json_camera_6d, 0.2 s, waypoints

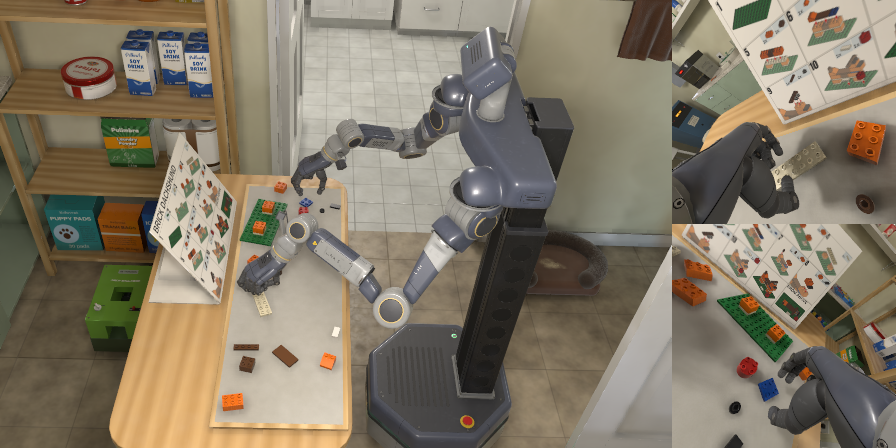R -81 -104 2091, -5 74 67, -100 -2 -5, 42, tips 15 18 124, 23 76 126, 6 75 125, -10 40 66, -21 39 60. L -204 175 1805, -4 74 68, 94 -20 27, 18, tips 17 -23 106, 17 -70 108, 7 -44 74, -10 -40 66, -22 -39 60. Base. Camera 2253, 4 -74 -67
{"right": {"position": [-0.081, -0.104, 2.091], "rotation": [0.027, 0.673, -0.739, -0.999, -0.017, -0.052], "gripper": 0.042, "thumb": [0.015, 0.018, 0.124], "index": [0.023, 0.076, 0.126], "middle": [0.006, 0.075, 0.125], "ring": [-0.010, 0.040, 0.066], "little": [-0.021, 0.039, 0.060]}, "left": {"position": [-0.204, 0.175, 1.805], "rotation": [-0.338, -0.646, 0.684, 0.940, -0.204, 0.272], "gripper": 0.018, "thumb": [0.017, -0.023, 0.106], "index": [0.017, -0.070, 0.108], "middle": [0.007, -0.044, 0.074], "ring": [-0.010, -0.040, 0.066], "little": [-0.022, -0.039, 0.060]}, "base": [0.000, 0.000, 0.000]}

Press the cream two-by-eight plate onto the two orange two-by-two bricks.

{"right": {"position": [-0.082, -0.104, 2.091], "rotation": [0.020, 0.672, -0.740, -0.999, -0.018, -0.044], "gripper": 0.043, "thumb": [0.015, 0.017, 0.125], "index": [0.024, 0.076, 0.126], "middle": [0.006, 0.075, 0.125], "ring": [-0.010, 0.040, 0.066], "little": [-0.021, 0.039, 0.060]}, "left": {"position": [-0.204, 0.185, 1.800], "rotation": [-0.338, -0.644, 0.686, 0.940, -0.203, 0.273], "gripper": 0.018, "thumb": [0.016, -0.023, 0.106], "index": [0.017, -0.070, 0.108], "middle": [0.007, -0.044, 0.074], "ring": [-0.010, -0.040, 0.066], "little": [-0.021, -0.039, 0.059]}, "base": [0.000, 0.000, 0.000]}
